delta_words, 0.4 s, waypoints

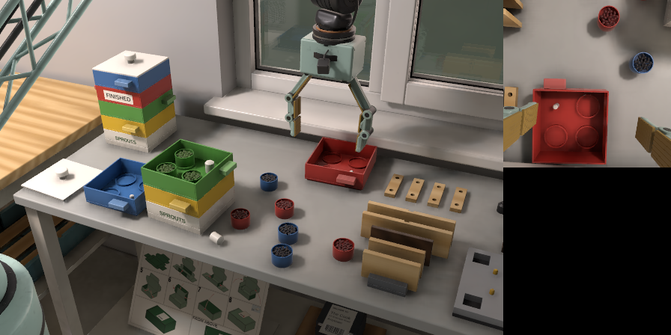R 157 635 1156, -2 100 -1, -87 -1 49, 150. Base. Camera 739, -2 52 85, 100 3 0

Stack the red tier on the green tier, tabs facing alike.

R right 40 down 31 away 16 tipaway 1 ccw 6 tipright 2 B500500500
